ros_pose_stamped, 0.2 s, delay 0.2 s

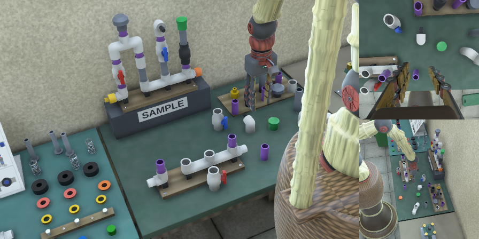R 488 7 194, -1 1 -100, 4 -100 -1, 47. Base. Camera -493 565 1087, 73 -21 -65, -34 -94 -9
pose: {position: {x: 0.4884, y: 0.0067, z: 0.1941}, orientation: {x: -1.000, y: -0.019, z: 0.004, w: 0.004}}
gripper: {position: 0.0465}
base: {forward: 0.0000, left: 0.0000, turn_left: 0.000}

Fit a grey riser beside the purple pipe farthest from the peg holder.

pose: {position: {x: 0.5294, y: -0.0865, z: 0.1878}, orientation: {x: -1.000, y: -0.017, z: 0.003, w: -0.001}}
base: {forward: 0.0001, left: -0.0002, turn_left: 0.000}
